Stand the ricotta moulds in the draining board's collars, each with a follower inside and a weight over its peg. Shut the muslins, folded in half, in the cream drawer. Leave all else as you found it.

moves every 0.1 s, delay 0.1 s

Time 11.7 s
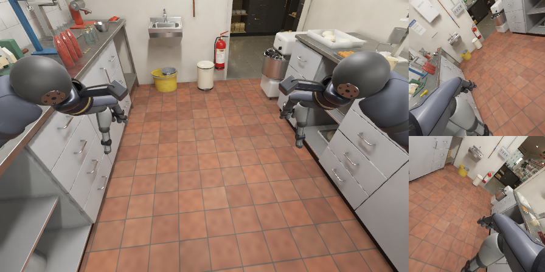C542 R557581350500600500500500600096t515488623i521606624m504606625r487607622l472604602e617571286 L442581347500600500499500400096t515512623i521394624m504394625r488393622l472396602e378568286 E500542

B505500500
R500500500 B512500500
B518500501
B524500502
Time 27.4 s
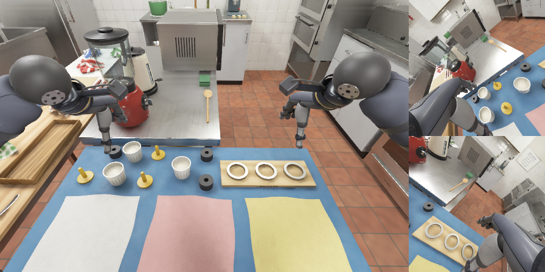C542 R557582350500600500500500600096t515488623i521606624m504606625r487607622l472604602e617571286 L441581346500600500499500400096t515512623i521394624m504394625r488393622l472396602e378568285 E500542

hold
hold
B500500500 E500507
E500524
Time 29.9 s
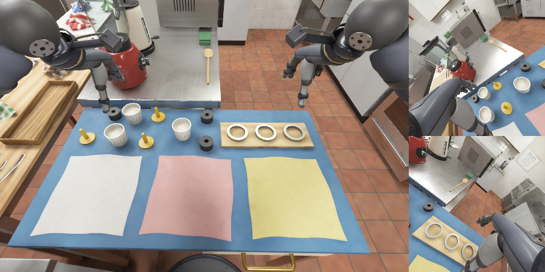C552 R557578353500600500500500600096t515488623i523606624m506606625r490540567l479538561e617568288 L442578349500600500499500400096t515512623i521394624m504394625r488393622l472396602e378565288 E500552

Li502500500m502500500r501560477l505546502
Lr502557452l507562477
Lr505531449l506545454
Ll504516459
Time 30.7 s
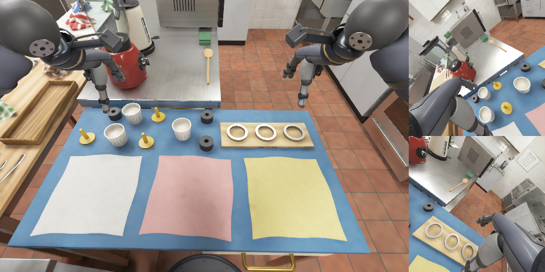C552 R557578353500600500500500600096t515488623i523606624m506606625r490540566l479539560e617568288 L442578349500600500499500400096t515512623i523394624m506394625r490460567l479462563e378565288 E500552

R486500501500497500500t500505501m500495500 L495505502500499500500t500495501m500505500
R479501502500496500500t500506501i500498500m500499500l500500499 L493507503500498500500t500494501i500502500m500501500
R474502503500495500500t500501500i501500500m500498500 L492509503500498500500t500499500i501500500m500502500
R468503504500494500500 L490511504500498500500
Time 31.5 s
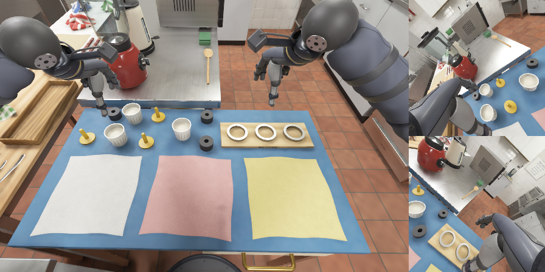C552 R536581355500600500486500599090t515494624i524600625m506600625r490540566l479539559e602571301 L435586352500600500505500400090t515506624i524400625m506401625r490460566l478461560e374568282 E500552

R462512505501493500500 L488521506500497500500
R462514505501493500500 L488521505500497500500
R463516504500493501500 L489521504500497500500
R463517504500493501500e477506510 L490520504
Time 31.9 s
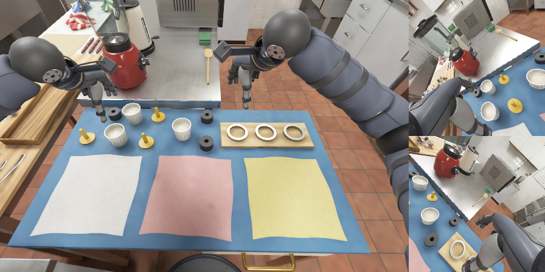C552 R519587357500600500476500597090t515494624i524600625m506600625r490540566l479539559e591574307 L430595354500600499509499400090t515506624i524400625m506401625r490460566l478461560e373570278 E500552

R464519505500494500500e477505509 L492520504501498500500
R464520505500494500500 L492519504501498500500
R465521505501494500500 L493518503500498500500
R466522505501494500500 L494517503500498500500
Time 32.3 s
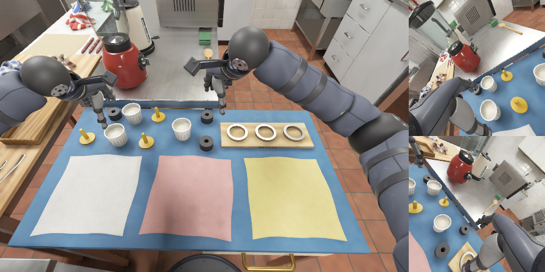C552 R505594359500600499468501595090t515494624i524600625m506600625r490540566l479539559e584576310 L426603356500600500512500401090t515506624i524400625m506401625r490460566l478461560e372572276 E500552

R469522505500494501500 L495516502500498500500
R472521505500495501500 L496515502
R475521504500496500500 L497514502500499500500
R478522503501497500500 L497513502
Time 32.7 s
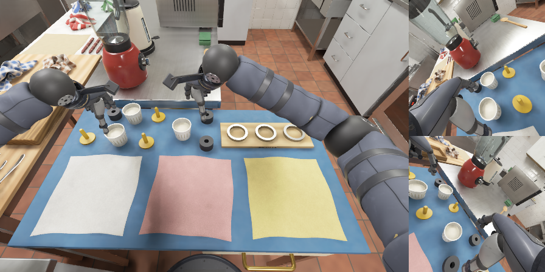C552 R492603362500600500460500592090t515494624i524600625m506600625r490540566l479539559e574580312 L424610357500600500514500401090t515506624i524400625m506401625r490460566l478461560e372574274 E500552

R482522503501497500500 L497512501500499500500
R486520503 L498511501
R489518503500498501500 L499510501
R491516502500498501500 L499508501
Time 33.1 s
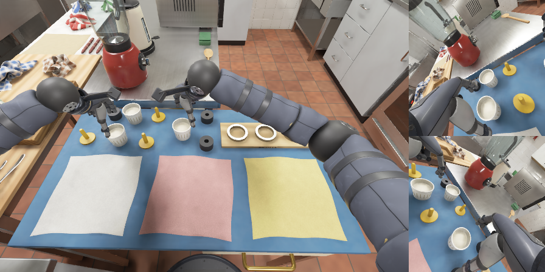C552 R483613363500600500456500590090t515494624i524600625m506600625r490540566l479539559e566584312 L423616358500600500515500401090t515506624i524400625m506401625r490460566l478461560e372576273 E500552

R492513501 L499507500500499500500
R493510501500499500500 L499506500
R495508500 L499505500
hold
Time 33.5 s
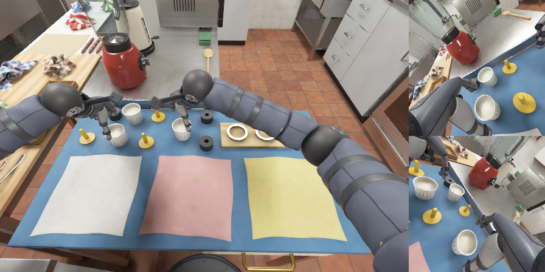C552 R480618364500600500454500589090t515494624i524600625m506600625r490540566l479539559e564586311 L422619358500600500516500401090t515506624i524400625m506401625r490460566l478461560e372576273 E500552

hold
hold
hold
R500504501 L500504500
R500509501 L499509501
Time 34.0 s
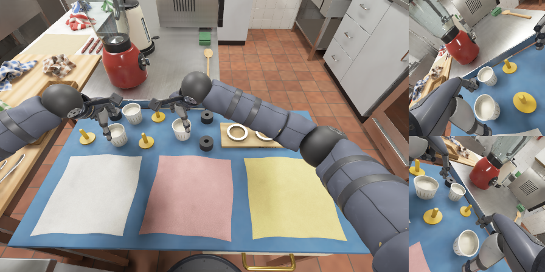C552 R479619364500600500454500589090t515494624i524600625m506600625r490540566l479539559e564586311 L422619358500600500516500401090t515506624i524400625m506401625r490460566l478461560e372577273 E500552

R500514501e501503499 L499513501
R499514501 L499514501e500501499
R500513501 L499514501
R500512501 L498511502
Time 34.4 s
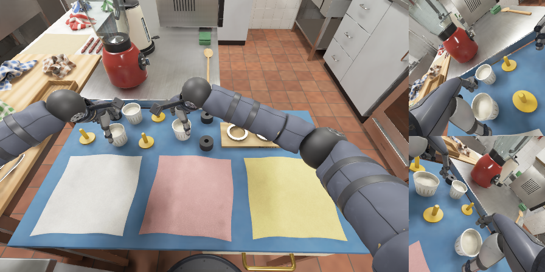C552 R479624365500600500454500589090t515494624i524600625m506600625r490540566l479539559e564587310 L422624358500600499516499401090t515506624i524400625m506401625r490460566l478461560e372578272 E500552

R500511501 L499510501
R499508500 L500508500
L500505500
hold
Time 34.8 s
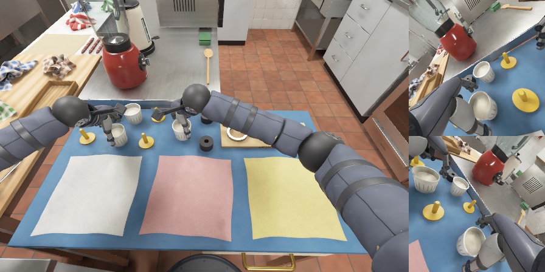C552 R479629365500600500454500589090t515494624i524600625m506600625r490540566l479539559e564589309 L421629359500600499516499401090t515506624i524400625m506401625r490460566l478461560e373579272 E500552

L500499500
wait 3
Rt500506500i500495500m501495500 Lt500494500i500505500m500505500
hold
Rt500505500i500495500m500495500 Lt500495500i500505500m500505500
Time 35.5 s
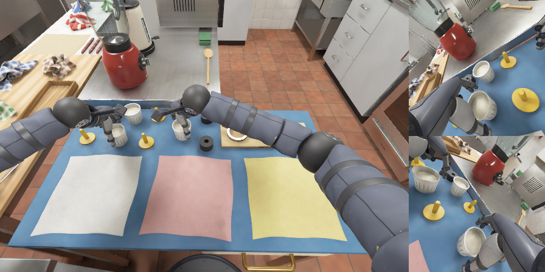C552 R479629365500600500454500589087t515496624i524598625m506598625r490540566l479539559e564590309 L421629359500600500516500401088t515504624i524402625m506402625r490460566l478461560e373579272 E500552

Rt500505500i500495500m500495500 Lt500495500i500505500m500505500
Rt500506500i500495500m500495500 Lt500494500i500505500m501505500
Rt500506500i500495500m500495500 Lt500494500i500505500m501505500
Rt500505500i500495500m500495500 Lt500495500i500505500m500505500
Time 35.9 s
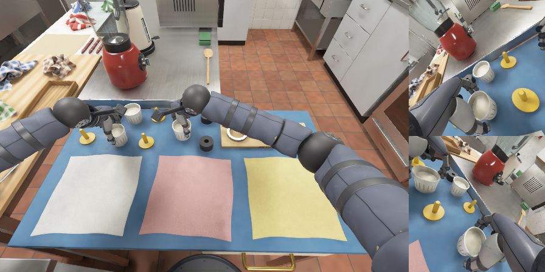C552 R479629365500600500454500589073t515503624i524591625m506591625r490540566l479539559e564589309 L421629359500600500516500401073t515497624i524409625m506409625r490460566l478461560e373579272 E500552

Rt500505500i500495500m500495500 Lt500495500i500505500m500505500
Rt500505500i500495500m500495500 Lt500495500i500505500m500505500
Rt500505500i500495500m500495500 Lt500495500i500505500m500505500
Rt500501500i500499500m500499500 Lt500499500i500501500m500501500
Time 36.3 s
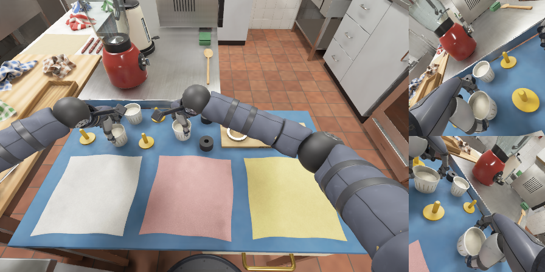C552 R479629365500600500454500589061t515509624i524584625m506585625r490540566l479539559e564589309 L421629359500600500516500401061t515491624i524416625m506416625r490460566l478461560e373579272 E500552

R500500500t500506500i499498500m500498500r500500498l500500499 Lt500494500i499502500m500502500r500500498l500500498
Rt500510500i499497500m500497499r500500497l501500497 Lt500490500i499503500m500503500r500500497l501500497
Rr500500497 Lm500503499r500500497
Ri500495500m500495500r500500497l501501497 Li500505500m500505499r500500497l501499497
Rm500495500r500500497 Lr500500497
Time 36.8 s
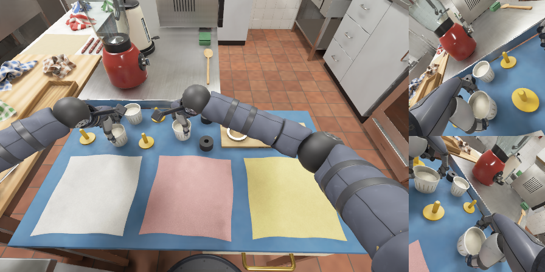C552 R479629365500600500454500589060t515510625i524585625m506586625r490540563l479539557e563589309 L421629359500600500516500401060t515490625i524415625m506415625r490460563l479461557e373579272 E500552

Rr500500497l500500498 Lr500500497l500500498
Rm500495499r500500497l500500498 Lr500500497l500500498
hold
R500497500r500501497l500501498 Lr500499497l500499498
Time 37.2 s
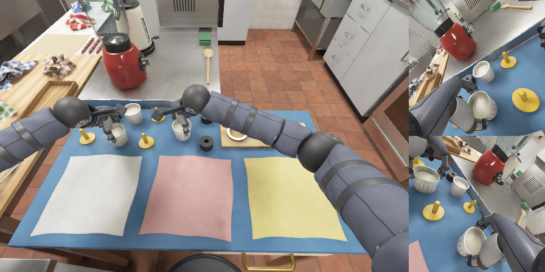C552 R479629365500600500454500589059t515510625i524584625m506585625r491540560l479540554e563589309 L421629359500600500516500401060t515490625i524416625m506415625r490460559l479460554e373579272 E500552

R501491500
R501482500
R501475499r499501499l500501499 Lr500499499l500499498
R506472499
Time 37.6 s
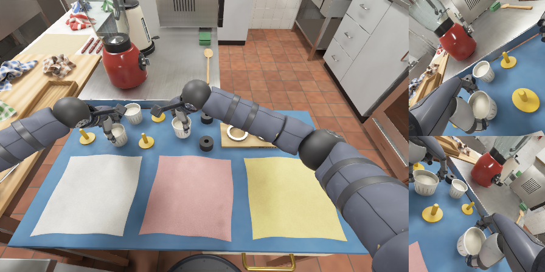C552 R479624365500600500454500589060t515510625i524584625m506585625r491541557l479541552e564588310 L421629359500600500516500401059t515490625i524416625m506415625r490459557l478459552e373579272 E500552

R517472500500502500500
R528477500500504500500t501509500r500502499l500501499 Lr499499499
R534483500500505500500
R537489500500505500500
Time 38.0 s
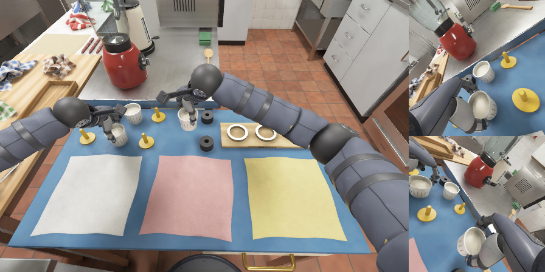C552 R487614365500600500457500590060t515510625i524584625m506585625r490542556l478542551e569584311 L421629359500600500516500401059t515490625i524416625m506415625r490458556l478458551e373579272 E500552

R537495500500505500500e530497493
R537499500500505500500e530497492
R537499500500506500500
R536499499499506500500
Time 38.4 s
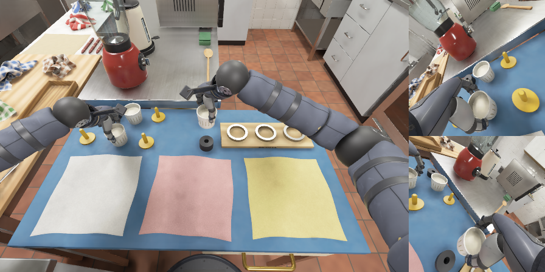C552 R503612365500600501465499593060t515510625i524584625m506585625r490543556l478542551e581583308 L421629359500600500516500401059t515490625i524416625m506415625r490458556l478458551e373579272 E500552

R536500499499506500500
R536500500500506499500
R536499500500507499500
R536499499500507500500
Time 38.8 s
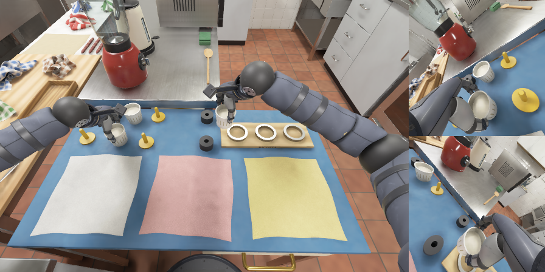C552 R520611365500600500475500597060t515510625i524584625m506585625r490543556l478542551e595583301 L421629359500600500516500401059t515490625i524416625m506415625r490458556l478458551e373579272 E500552

R536500499500506500500
R536500500500506500500
R537499500500507500500 Lt502491500r500499500
R536499499500507500500e523493484
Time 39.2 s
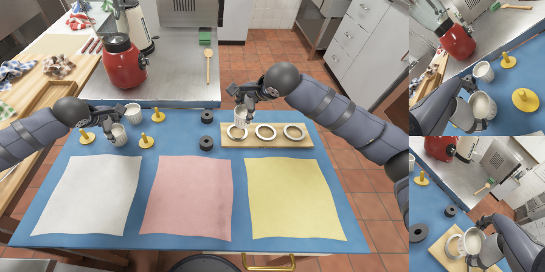C552 R534612364500600500483500599060t515510625i524584625m506585625r490543556l478542551e602583296 L421629359500600500516500401059t515490625i524416625m506415625r490458556l478458551e373579272 E500552

R536499499500507500500
R536500500500506499500
R536500500500506500500
R536499500500506500500
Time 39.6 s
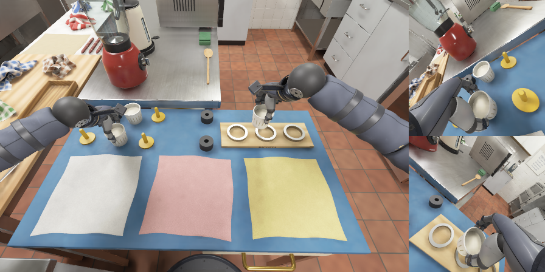C552 R549612364500600500492500600060t515510625i524584625m506585625r490543556l478542551e611580289 L421629359500600500516500401059t516490625i524416625m506415625r490457556l478458551e373579272 E500552

R537499499500506500500
R536500499500506500500
R535501499500505500500 Lt500491499
R533502499500505499500
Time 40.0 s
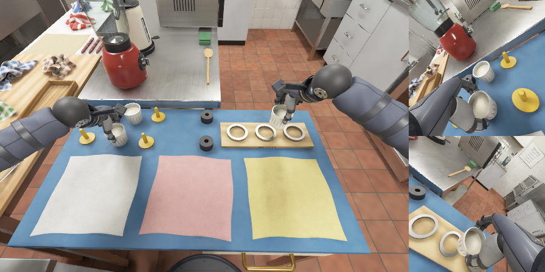C552 R565612364500600500501500600060t515510625i524584625m506585625r490543556l478542551e618578281 L421629359500600500516500401059t516490625i524416625m506415625r490457556l478458551e373579272 E500552

R530503499500505500500
R526505499500504500500
R523506500500503500500
R518508499
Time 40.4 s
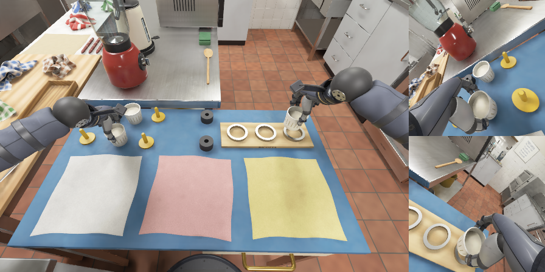C552 R577614363500600500508500600060t515510625i524584625m506585625r490543556l478542551e623576275 L421629359500600500516500401059t516490624i524416625m506415625r490457556l478458551e373579272 E500552

R512511499500502500500e504497494
R507512500
R502511500
R500507500
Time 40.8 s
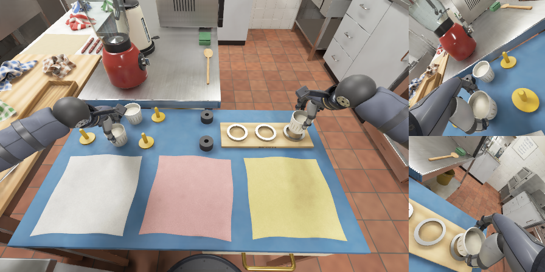C552 R582619363500600500510500600060t515510625i524584625m506585625r490543556l478542551e625576272 L421629359500600500516500401059t516490624i524416625m506415625r490457556l478458551e373579272 E500552

hold
R500500500
hold
hold
R499504499
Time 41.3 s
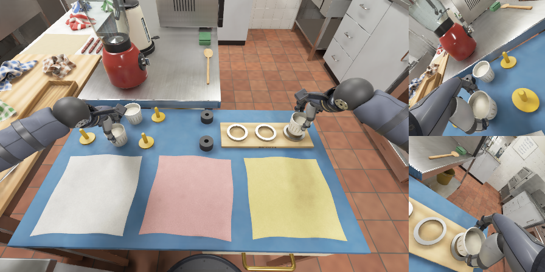C552 R582620363500600500510500600060t515510625i524584625m506585625r490543556l478542551e625576272 L421629359500600500516500401059t516490624i524416625m506415625r490457556l478458551e373579272 E500552

R499508499
R500510500
R501509500
R500509500
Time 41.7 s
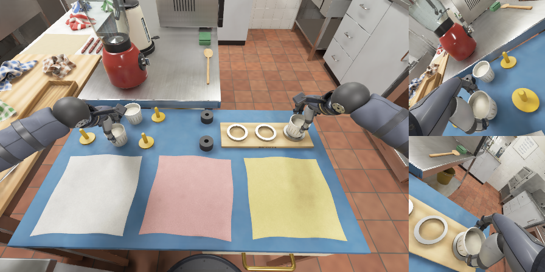C552 R582623363500600500510500600060t515510625i524584625m506585625r490543556l478542551e625577271 L421629359500600500516500401059t516490624i524416625m506415625r490457556l478458551e373579272 E500552

R500506500
R500503500
hold
hold
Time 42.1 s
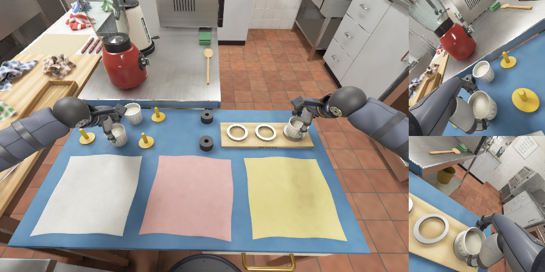C552 R582626364500600500510500600060t515510625i524584625m506585625r490543556l478542551e625578271 L421629359500600500516500401059t516490624i524416625m506415625r490457556l478458551e373579272 E500552

R500500499t501507499i499497500m500497500 Lt499491500
Rt500502500i500499500m500499500
Rt500499500i500501500m500501500
Rt500498500i500502500m500502500
Rt500497500i500503500m500503500
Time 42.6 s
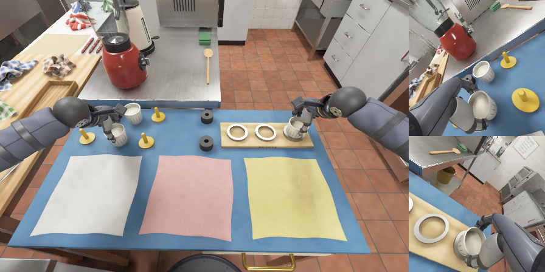C552 R582626363500600500510500600062t515509625i524585625m506586625r490543556l478542551e625578271 L421629359500600500516500401059t514490625i524416625m506415625r490457556l478458551e373579272 E500552

Rt500496500i500504500m500504500
Rt500489500i500511500m500510500r500498504l500498503
Rr500499504l500499503
Rr500498507l501498505 Lt502491499
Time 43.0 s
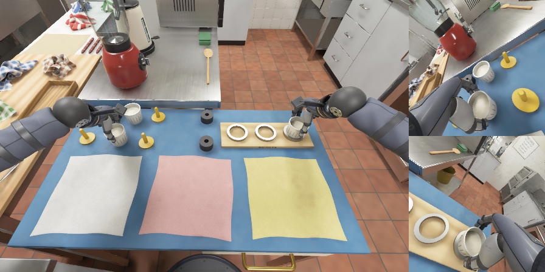C552 R582626363500600500510500600079t515500625i524594626m506594626r490542558l478541552e625578271 L421629359500600500516500401059t514490625i524416625m506415625r490457556l478458551e373579272 E500552

Rl500499503
Rr500500503
Rr500500502l500500502
Rr500500502
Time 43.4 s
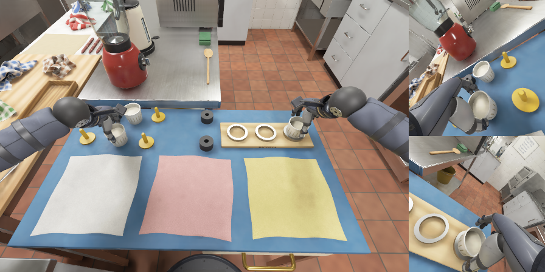C552 R582626363500600500510500600086t515496625i524597626m506597625r490541564l478540557e625578271 L421629359500600500516500401059t516490624i524416625m506415625r490457556l478458551e373579272 E500552

hold
Rr500500501l501500502
R500499500r500500501
R500494500
R500487500l500499501
R500480500
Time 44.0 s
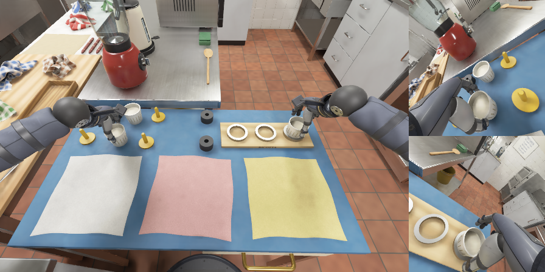C552 R582624363500600500510500600086t515496625i524597626m506597625r490540566l479540559e625578271 L421629359500600500516500401059t516490624i524416625m506416625r490457556l478458551e373579272 E500552

R501475499
R507471496500501500500
R515470491500502500500
R523474486500503500500
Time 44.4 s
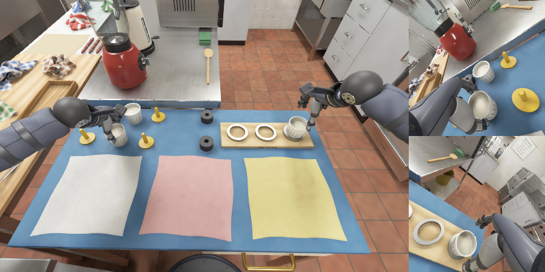C552 R584613362500600500511500599086t515496625i524597626m506597625r490540566l479539560e626574271 L421629359500600500516500401059t516490624i524416625m506416625r490457556l478458551e373579272 E500552

R528478483500504500500
R532483480499504500500
R533487479499504500500
R533490478500504500500
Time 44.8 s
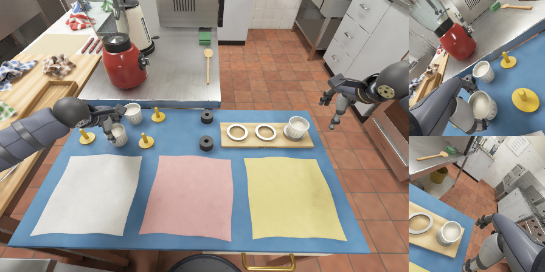C552 R598604353500600500517500599086t515496625i524597626m506597625r490540566l479539560e633564259 L421629359500600500516500401059t516490624i524416625m506416625r490457556l478458551e373579272 E500552

R532493478500504500500 Lt499491500m500504500
R530494479500503500500
R526496481500503500500
R524497482500503500500
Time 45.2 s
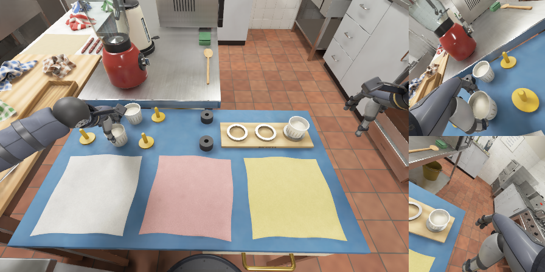C552 R609601345500600500521500598086t515496625i524597626m506597625r490540566l479539560e636557249 L421629359500600500516500401060t515490624i524416625m506415625r490457556l478458551e373579272 E500552

R522498484
R520498485500502500500
R517499487
R514499489500502500500
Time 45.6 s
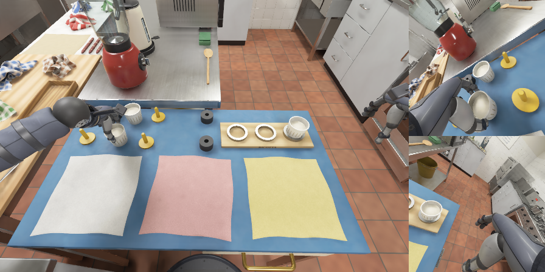C552 R618601339500600500525500597086t515496625i524597626m506597625r490540566l479539560e637548239 L421629359500600500516500401059t515490625i524416625m506415626r490457556l478458551e373579272 E500552

R513499490
R510500492
R508500494499501500500 Lt501491500
R504500496
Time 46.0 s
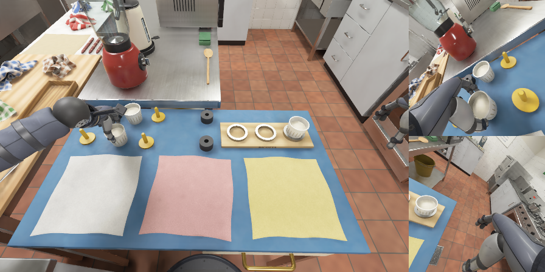C552 R623600335500600500526500597086t515496625i524597626m506597625r490540566l479539560e637542233 L421629359500600500516500401059t515490625i524416625m506415626r490457556l478458551e373579272 E500552

hold
R500500500
hold
L500499500
L500493500
L500486500
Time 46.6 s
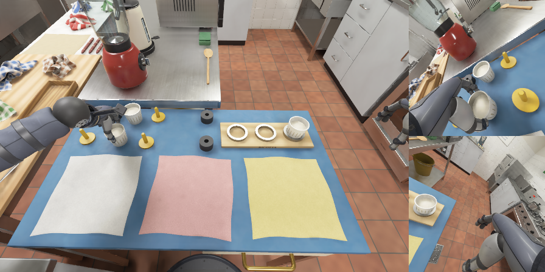C552 R624600334500600500527500596086t515496625i524597626m506597625r490540566l479539560e637542233 L421629359500600500516500401059t515490625i524416625m506415626r490457556l478458551e373579272 E500552

L500477500
L501472499
L509469500500502500500
L518470500500504500500
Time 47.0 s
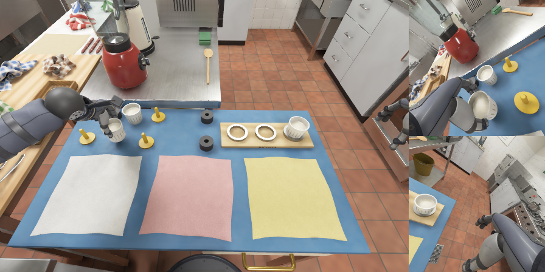C552 R624600334500600500527500596086t515496625i524597626m506597625r490540566l479539560e637542233 L421620359500600500516500401059t515490625i524416625m506415626r490457556l478458551e372577273 E500552

L526475501500506500500
L531482501500507500500
L534490501500508500500t502491499i499505500
L536496501500508500500e514504519
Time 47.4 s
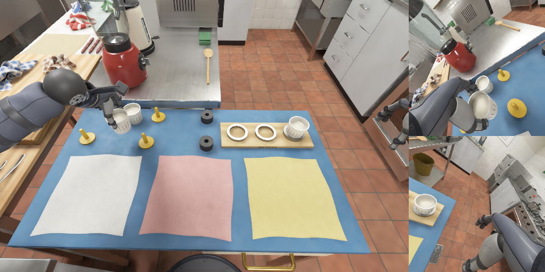C552 R624600334500600500527500596086t515496625i524597626m506597625r490540566l479539560e637542233 L431610359500600500508500400059t515490625i524416625m506415626r490457556l478458551e375576279 E500552

L536499501500507500500e515504519
L537499501500507500500
L537500501500507500500
L536500501500507500500
